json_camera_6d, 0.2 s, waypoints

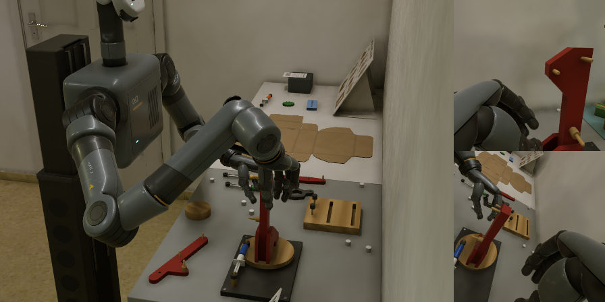R 104 103 1254, 1 91 41, 56 -34 75, 30, tips 17 23 123, 26 70 125, 6 70 124, -13 40 67. L 83 123 1534, 14 93 -33, -95 21 21, 12, tips 17 -34 123, 25 -62 125, 6 -62 125, -13 -40 63. Base. Camera 907, -1 -91 -41
{"right": {"position": [0.104, 0.103, 1.254], "rotation": [-0.828, -0.221, 0.516, 0.561, -0.344, 0.753], "gripper": 0.030, "thumb": [0.017, 0.023, 0.123], "index": [0.026, 0.070, 0.125], "middle": [0.006, 0.070, 0.124], "ring": [-0.013, 0.040, 0.067]}, "left": {"position": [0.083, 0.123, 1.534], "rotation": [-0.264, -0.291, -0.920, -0.955, 0.214, 0.206], "gripper": 0.012, "thumb": [0.017, -0.034, 0.123], "index": [0.025, -0.062, 0.125], "middle": [0.006, -0.062, 0.125], "ring": [-0.013, -0.040, 0.063]}, "base": [0.000, 0.000, 0.000]}

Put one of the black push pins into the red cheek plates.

{"right": {"position": [0.104, 0.103, 1.254], "rotation": [-0.828, -0.221, 0.516, 0.561, -0.344, 0.753], "gripper": 0.030, "thumb": [0.017, 0.023, 0.123], "index": [0.026, 0.070, 0.125], "middle": [0.006, 0.070, 0.124], "ring": [-0.013, 0.041, 0.066]}, "left": {"position": [0.083, 0.117, 1.533], "rotation": [-0.264, -0.289, -0.920, -0.955, 0.214, 0.207], "gripper": 0.012, "thumb": [0.017, -0.034, 0.124], "index": [0.025, -0.061, 0.124], "middle": [0.006, -0.062, 0.125], "ring": [-0.013, -0.041, 0.066]}, "base": [0.000, 0.000, 0.000]}
